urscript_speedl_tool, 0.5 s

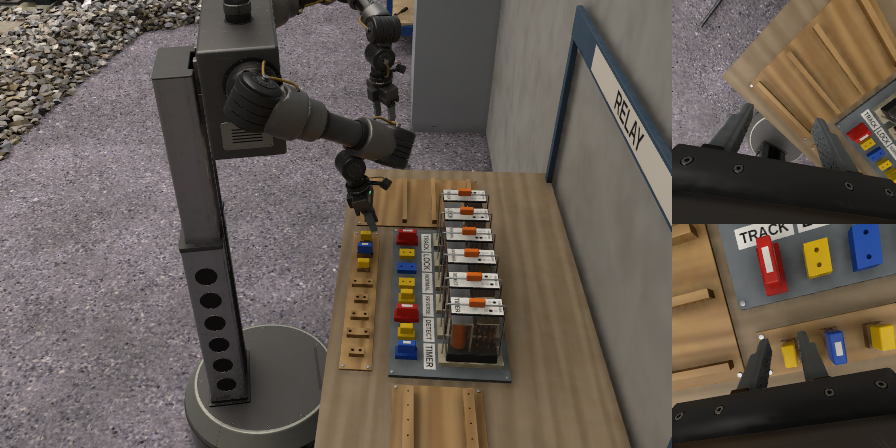R 77 1184 1595, 32 95 -3, -9 0 -100, 32. L 124 988 1879, 9 99 5, 49 0 -87, 71. Base. Camera 1255, -2 60 80, 100 3 0

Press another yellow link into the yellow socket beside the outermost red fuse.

speedl(in_tool([-0.051, 0.001, 0.058, 0.00, 0.00, 0.00]), a=5) # right
rq_move(181) # right
speedl(in_tool([0.000, -0.001, 0.000, 0.00, 0.00, 0.00]), a=5) # left
rq_move(91) # left
set_base([0.000, 0.000, 0.000])
